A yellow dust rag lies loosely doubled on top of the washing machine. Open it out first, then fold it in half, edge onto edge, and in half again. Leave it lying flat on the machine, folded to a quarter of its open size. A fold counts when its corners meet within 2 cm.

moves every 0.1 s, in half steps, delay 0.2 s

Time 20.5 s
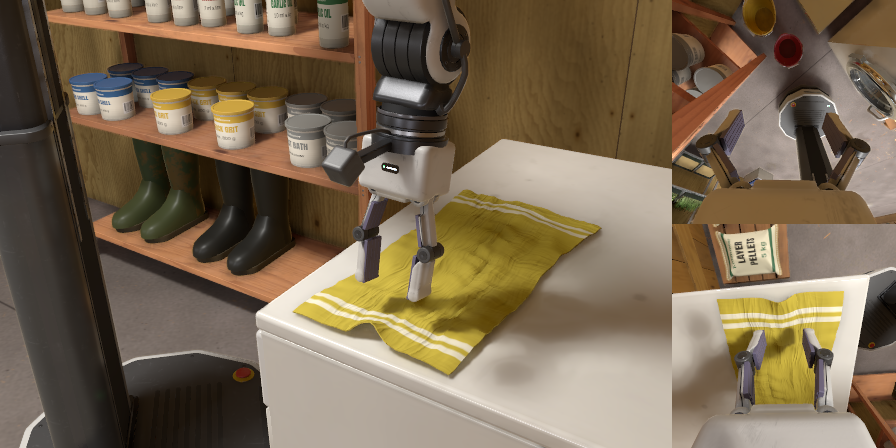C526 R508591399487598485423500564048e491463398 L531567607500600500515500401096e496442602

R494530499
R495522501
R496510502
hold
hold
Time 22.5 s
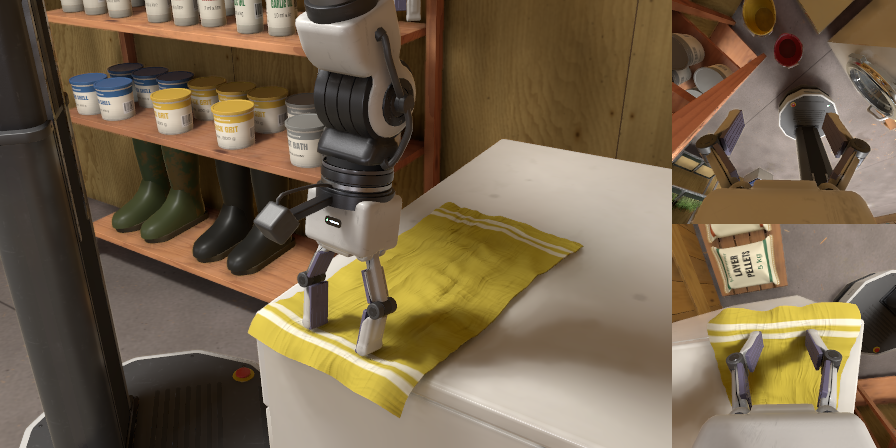C526 R495598391487598486427500569059e481469389 L531567607500600500515500401096e496442602

hold
hold
hold
hold
hold
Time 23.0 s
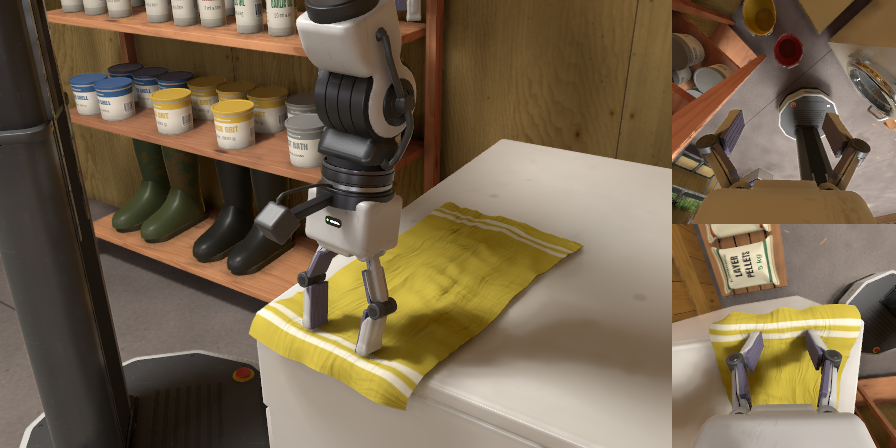C526 R495598391487598485427500569059e481469389 L531567608500600500515500401096e496442602

hold
hold
hold
hold
hold
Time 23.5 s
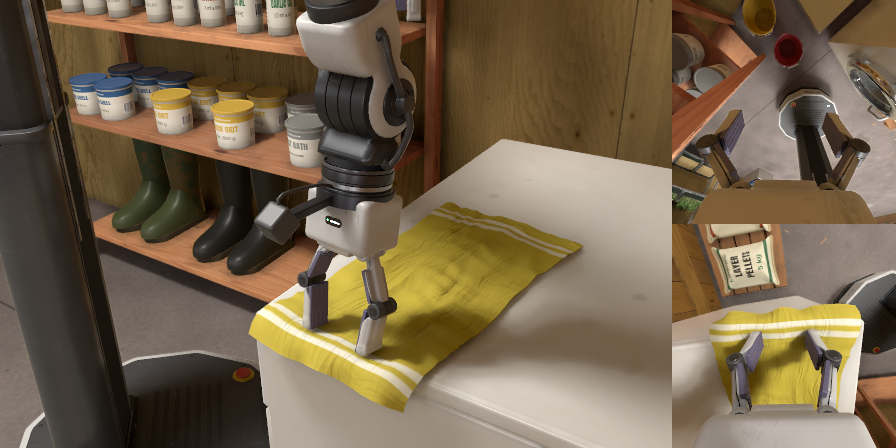C526 R495598391487598485427500569059e481469389 L531567608500600500515500401096e496442602

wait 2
R493486500497504505500
R488468500491506508500
R485460498482504508500
R477466496473498503500
R472476493466494499500
R471484490463494492503
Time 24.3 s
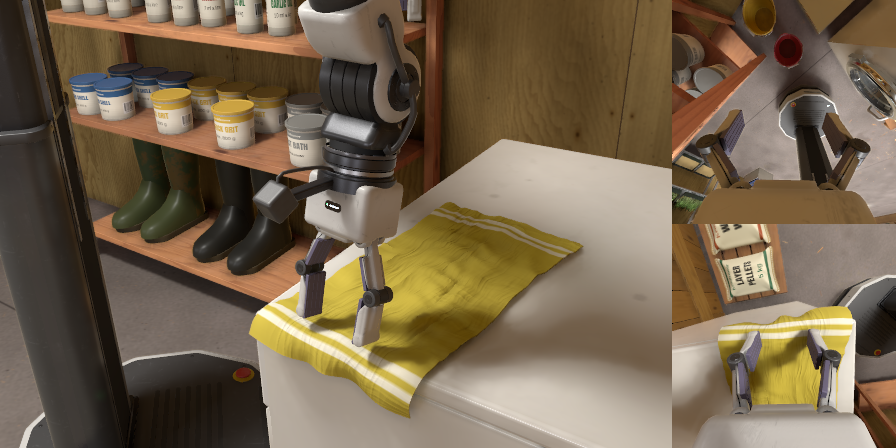C526 R493593390482596478429503570060e478467387 L531567607500600500515500401096e496442602

R472492488463492488500
R471496490463492483500
R470502492465490480500
R472506496467490476500
R476508498470492476500
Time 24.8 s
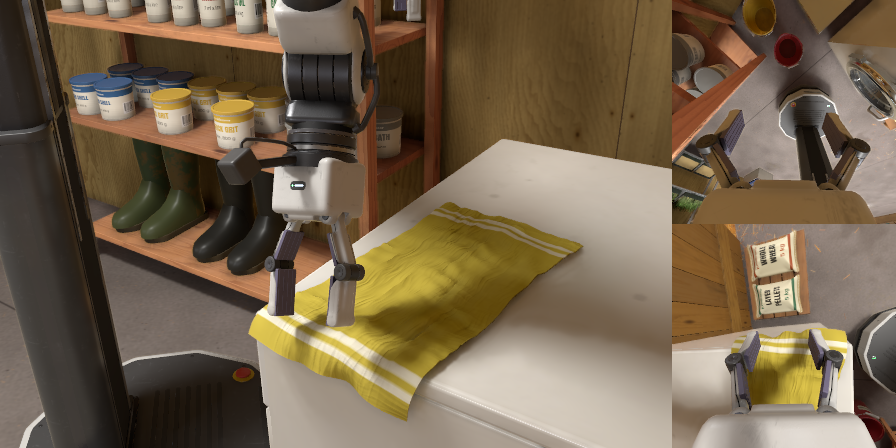C526 R486591388492586449426530561063e485470392 L531567607500600500515500401096e496442602

R478510499472492472500
R478510499473492471500
R476510498474492469500
R476510498477490468500
R477510500481488466500
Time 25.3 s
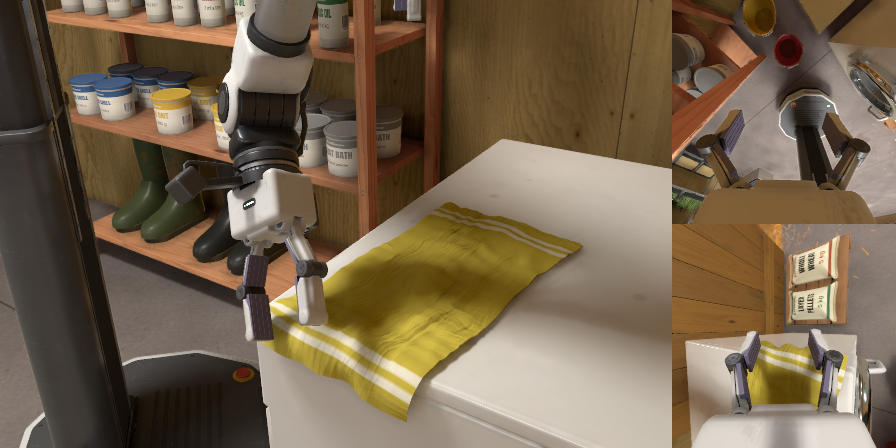C526 R481593387515569429432559543063e499487407 L531567607500600500515500401096e496442602

R479510504483488465500
R483512506486488464503
R489514507489488463500
R492514507490486462500
R496514502493488461500
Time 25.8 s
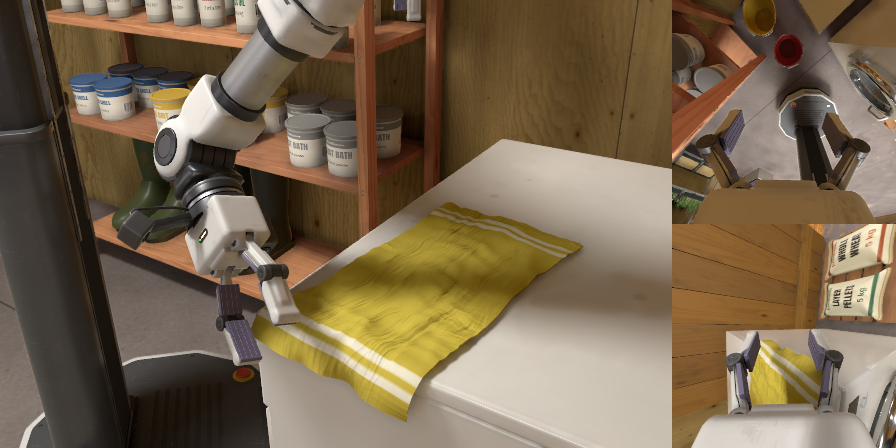C526 R477596387540549422450582526066e502511421 L531567607500600500515500401096e496442602

R497516501494490462500
R502514497495492465500
R503512495496492467500
R505508496496494475500
R502506497498496483500
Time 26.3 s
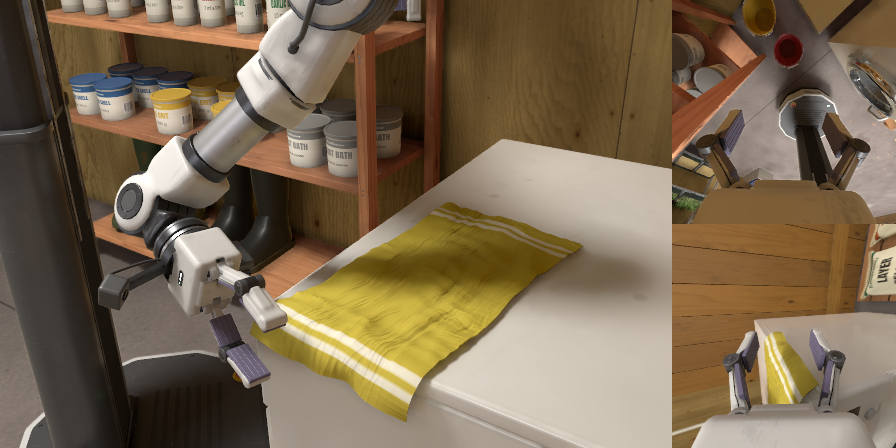C526 R477601387560528425477596517066e496529430 L531567607500600500515500401096e496442602

R501502498499500490500
hold
R499498502500500500500
hold
hold
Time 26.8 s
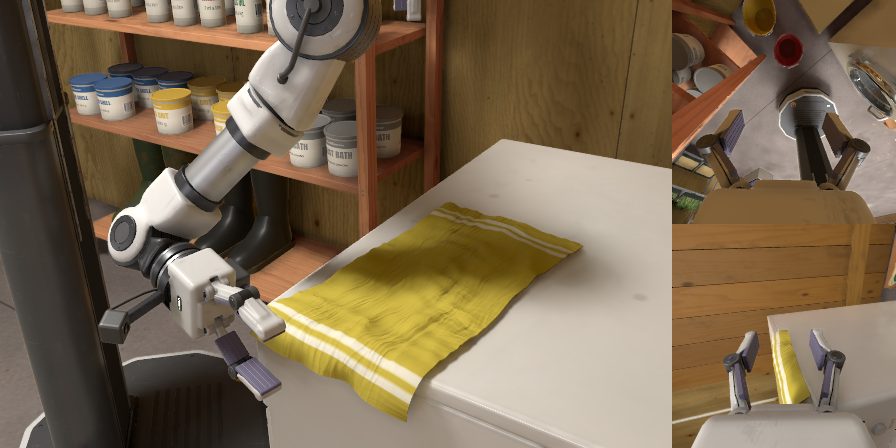C526 R477602386564520426487598515066e494532432 L531567607500600500515500401096e496442602

R507502504498494499500
R516504509498490499500
R524504514498484499500
R526500515498484499500
R524498514500484500500
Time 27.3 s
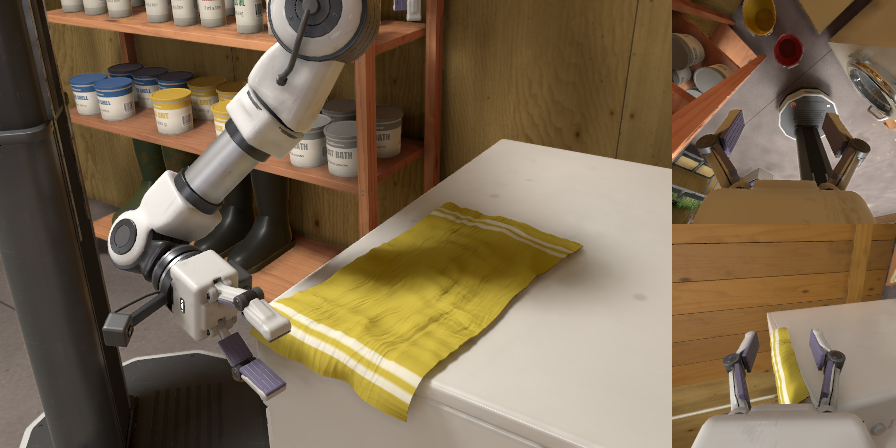C526 R480603387567519429486598514066e493533432 L531567607500600500515500401096e496442602

R520498514500488500478
R507496511
R498494508500498500460
R493492505500502500477
R494492503501502498473
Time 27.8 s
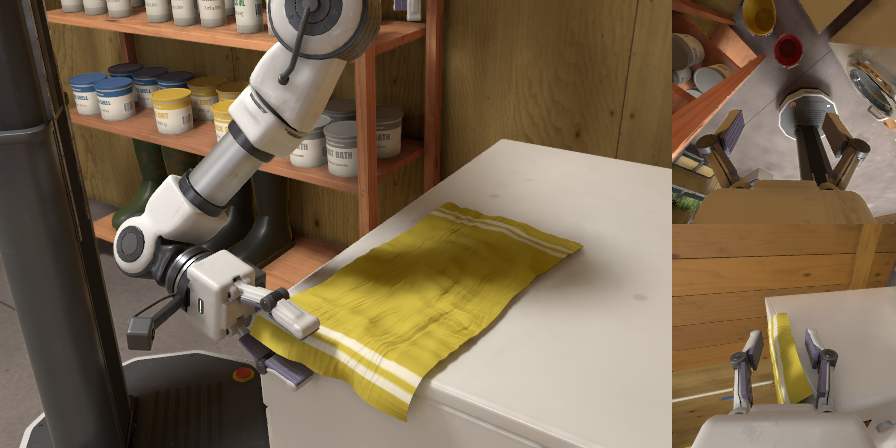C526 R485603389574519435485598512037e493532431 L531567607500600500515500401096e496442602

R496492500501504498500
R497492498
R497494498
R496494500500502500500
hold
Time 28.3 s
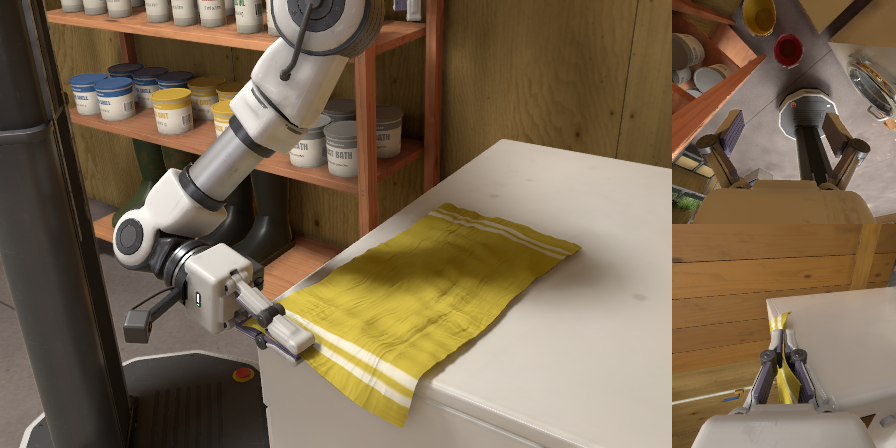C526 R484601389572519434486598513002e494531431 L531567607500600500515500401096e496442602

hold
hold
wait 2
R500498500
hold
hold
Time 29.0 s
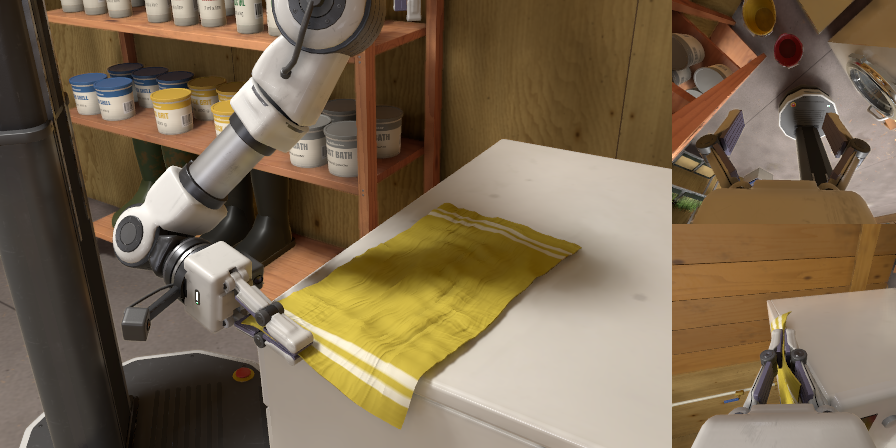C526 R484601389572519433486598513002e494531431 L531567607500600500515500401096e496442602

hold
R497498501
R497498501496500502500
R497494501492500507500
R498490503487500511500
R500484504481500517500
R502482504476500521500
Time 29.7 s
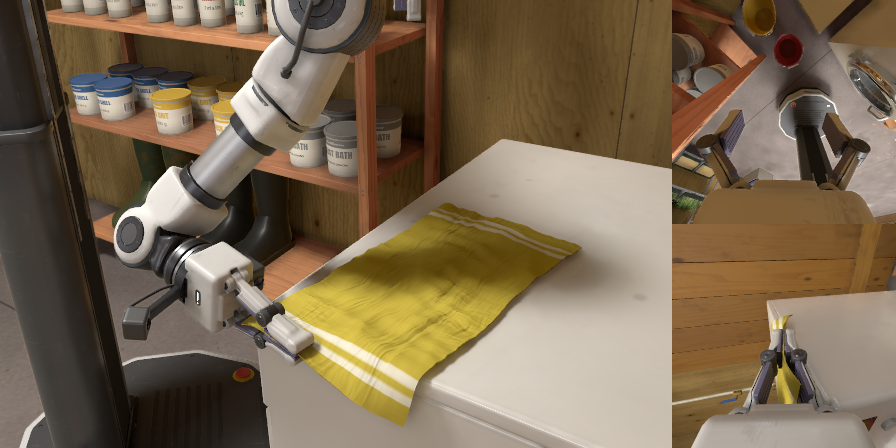C526 R484600389571519433483598510002e495530431 L531567607500600500515500401096e496442602

R502480504473500523500
R503482506473498523500
R505482507473498526500
R505482507473498526500
R505480507473498526500
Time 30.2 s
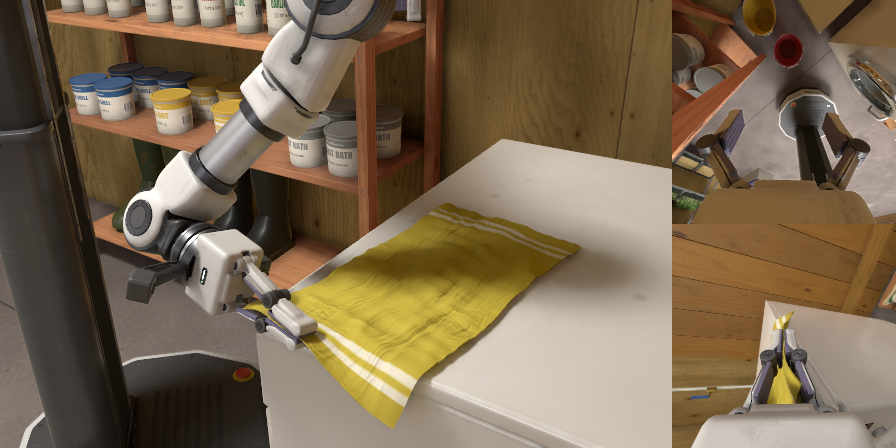C526 R485596390568519429464593490002e498526431 L531567607500600500515500401096e496442602

R506480510472498525500
R507482511473498526500
R511482513473496526500
R512482516475494527500
R513482517473494526500
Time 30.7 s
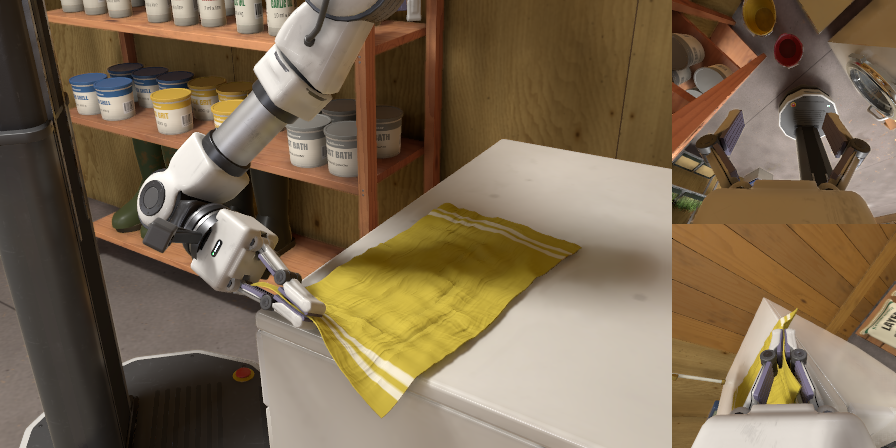C526 R487592392565519426444577470002e502522432 L531567607500600500515500401096e496442602

R514482520472494528500
R517482522472494528500
R518484524473494526500
R522486526472494525500
R525486528472492525500
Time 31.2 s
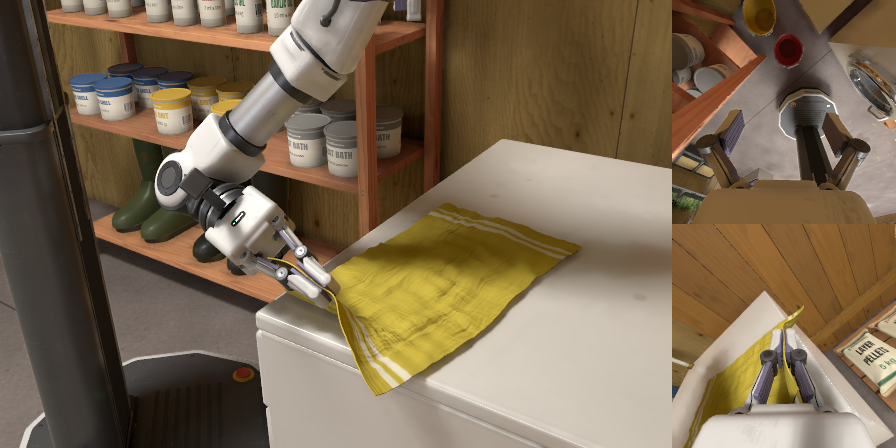C526 R491588396564518425430553453002e506518436 L531567607500600500515500401096e496442602

R528486532469492526500
R531488539470492524500
R539490548468490523500
R552492562472488521500
R565492575476488518500
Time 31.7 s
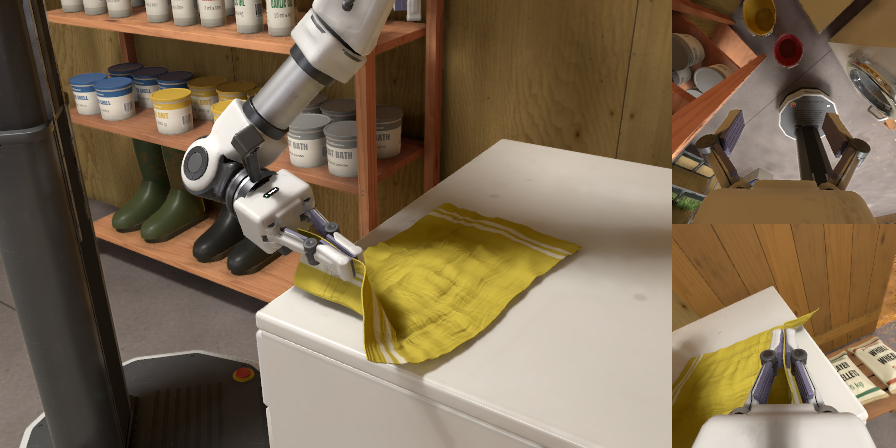C526 R498586404565514425424522438002e510515446 L531567607500600500515500401096e496442602

R572494583479488516500
R574496587482486515500
R573502589487486515500
R571506585488488516500
R568510581488488521500
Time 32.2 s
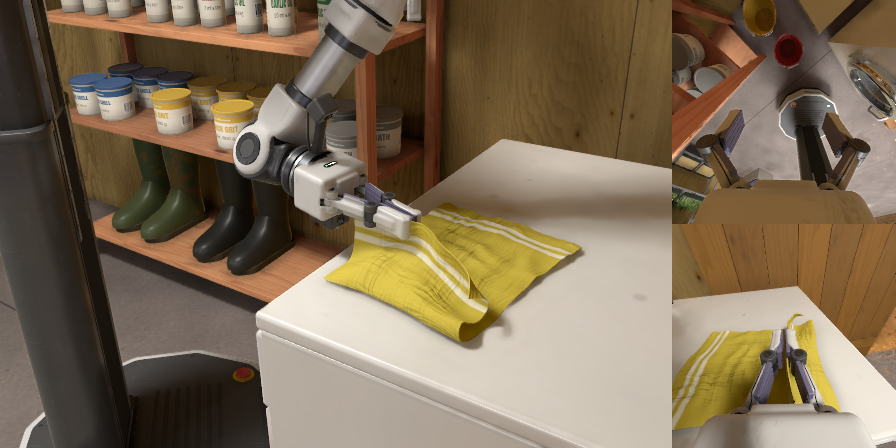C526 R516585423571510430430498429002e515510466 L531567608500600500515500401096e496442602

R562512573486486524500
R548514558484486528500
R534512541482486527500
R525510528482486527500
R519510523482486527500
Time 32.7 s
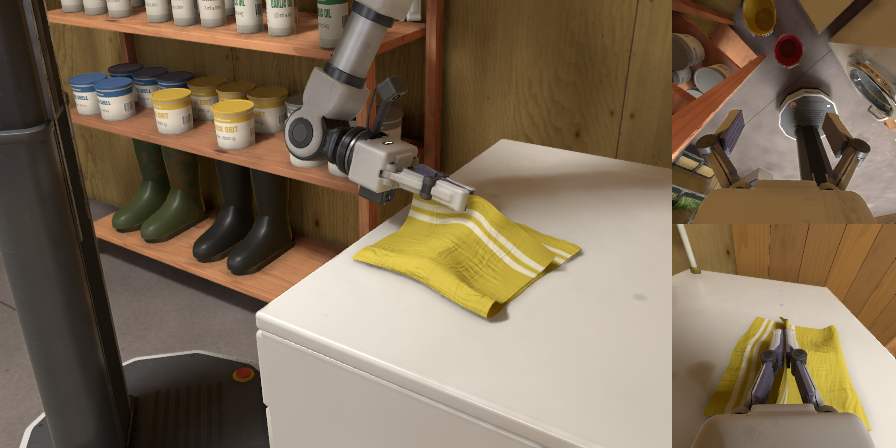C526 R532588440575516436440476424002e516505479 L531567608500600500515500401096e496442602

R514508520483488525500
R512508516482490522500
R511506513482490522500
R509506512484490520500
R506504510485492519500
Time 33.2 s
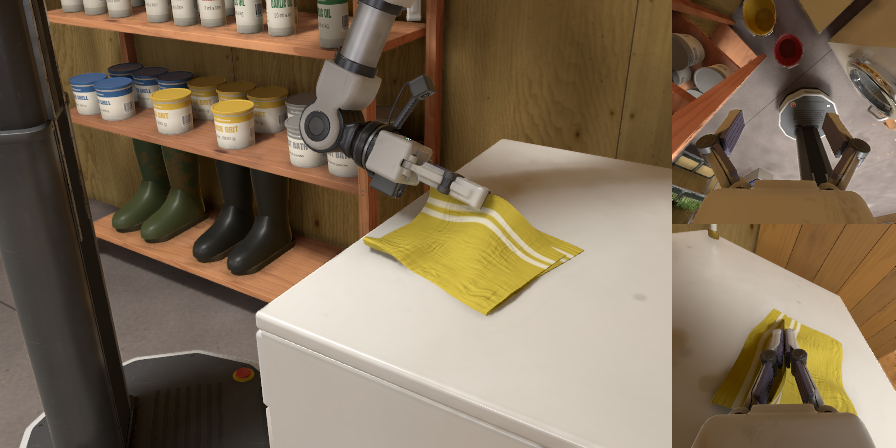C526 R537590445577524440455453424002e516502481 L531567608500600500515500401096e496442602

R503502506485494514500
R502502504489494512500
R501500503492496509500
hold
hold
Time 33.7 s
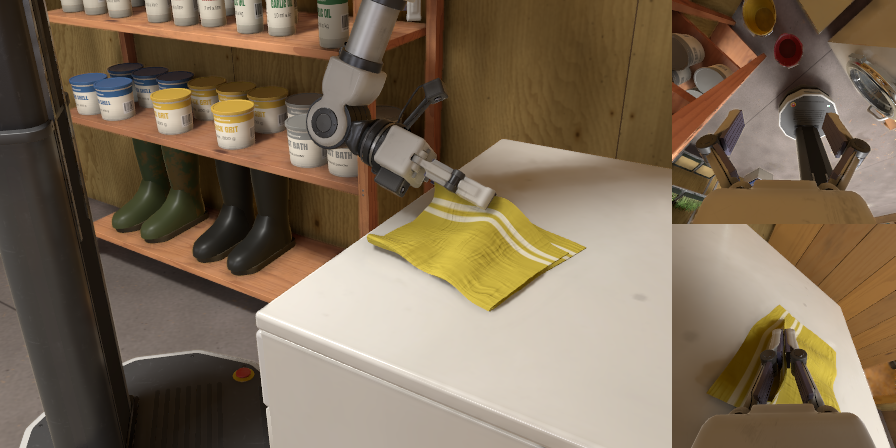C526 R538592447577528442467439428002e517501482 L531567608500600500515500401096e496442602

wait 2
R498500499
hold
R498498496
hold
R498498499
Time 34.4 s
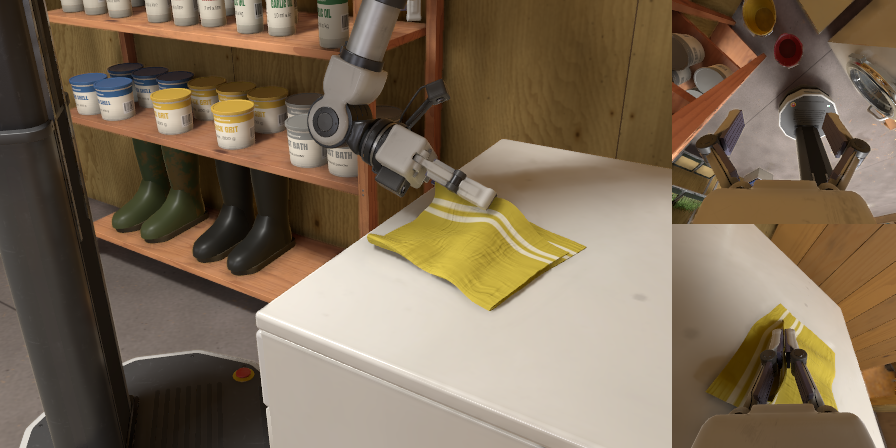C526 R538592447576528442468438428002e517501482 L531567608500600500515500401096e496442602

hold
hold
R496496502500496496500
R494494503501492491500
R492492502500492488500
R492492502500492488500
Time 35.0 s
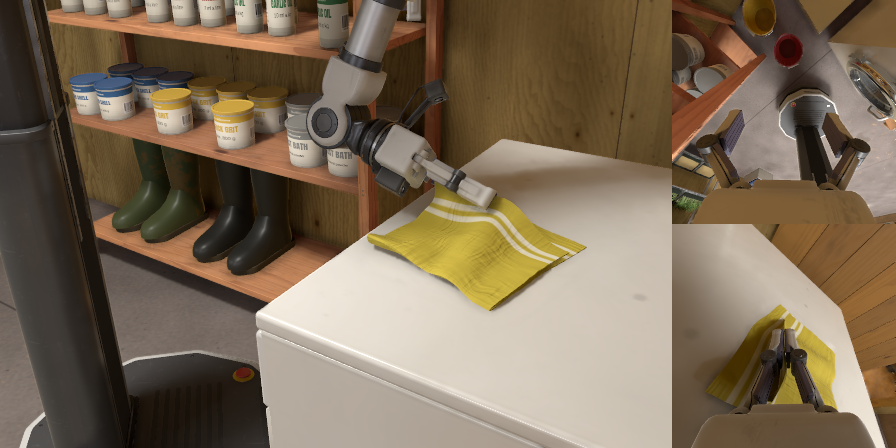C526 R538591448579525445468439427002e517502481 L531567608500600500515500401096e496442602

R491492504500492488500
R491492504500490488500
R493490505498490487500
R493490505498490487500
R493492505500492488500
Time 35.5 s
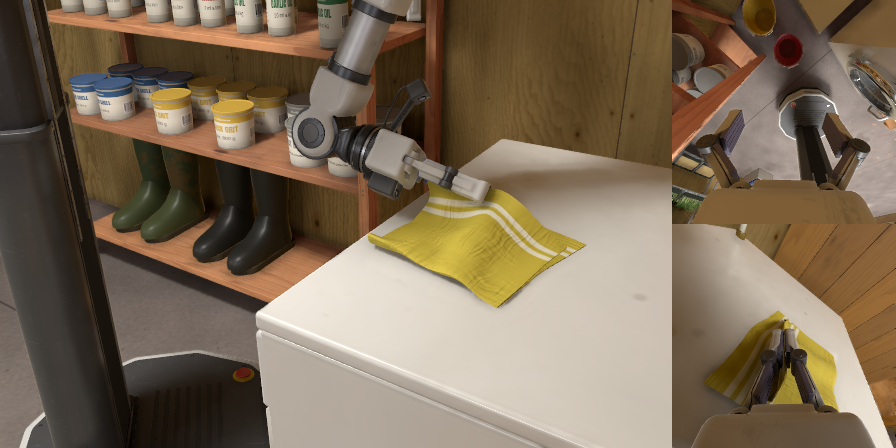C526 R537589449585518450468442425002e515506480 L531567608500600500515500401096e496442602

R494494503501494491500
hold
R496498500499498497500
R498498499
hold
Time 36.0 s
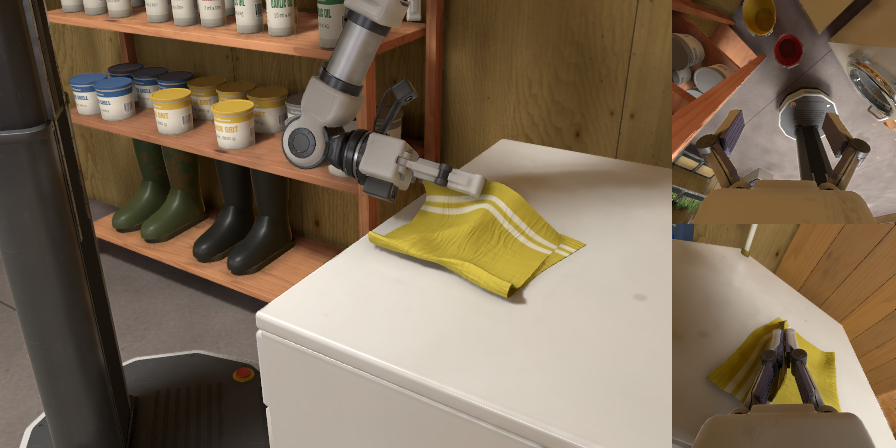C526 R536588449588512454468444424002e515509479 L531567608500600500515500401096e496442602

hold
hold
R500502500500500504500
R503504499500502512500
R505506499500502516500
R505506499500504516500
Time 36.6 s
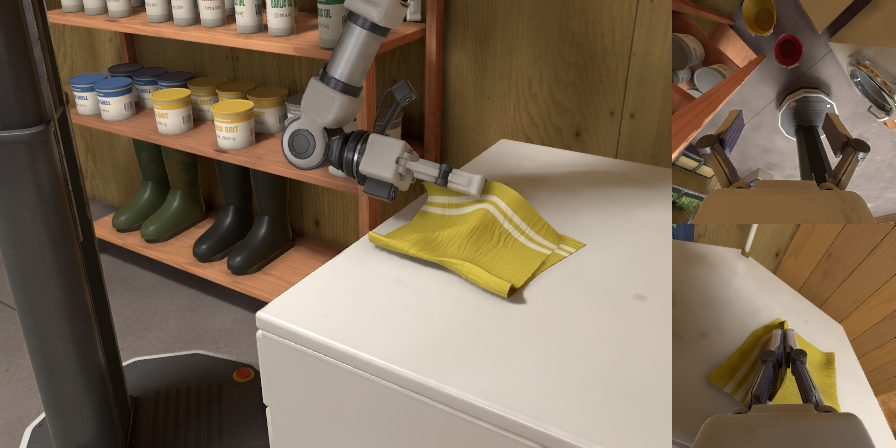C526 R536589449587515453469443424002e515508478 L531567608500600500515500401096e496442602

R506508497500504516500
R505508499500504516500
R507506500499502513500
R504504500500502512500
R503502499
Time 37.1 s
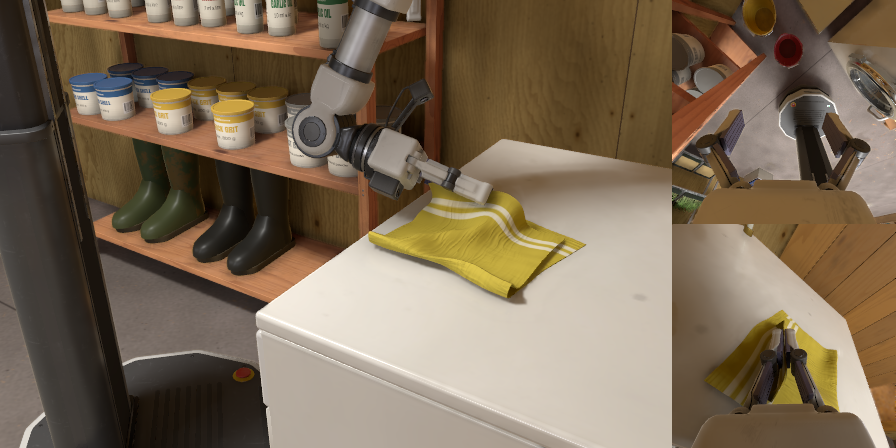C526 R538591449583525451474439425002e517503479 L531567608500600500515500401096e496442602

R500500500500500504500
hold
hold
R502496508501500498515
R508494518501500498519
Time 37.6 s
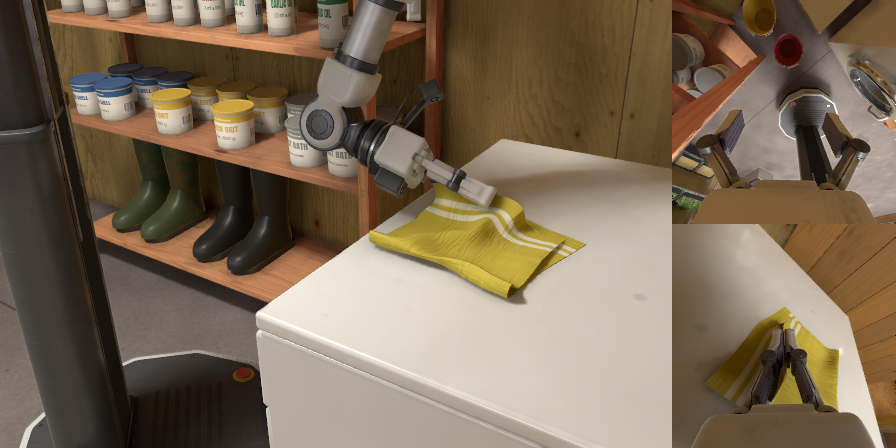C526 R539592449582529450477438425002e517501479 L531567608500600500515500401096e496442602

R514490527
R515482530500500500508
R509472524502502501500
R504464516506504501504
R500466507512508500500
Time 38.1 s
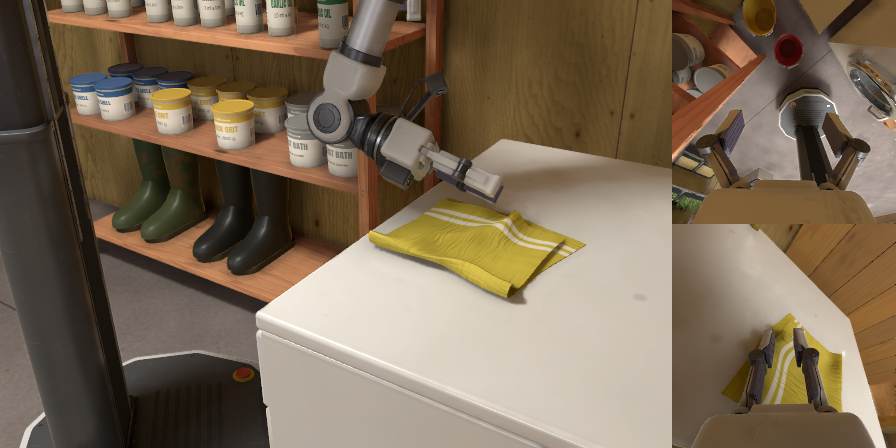C526 R542589454582529451476438425028e517497485 L531567608500600500515500401096e496442602

R497472501517512498503
R494480499522514499500
R492482498523514500503
R490484497523514500500
R487484495523514500500
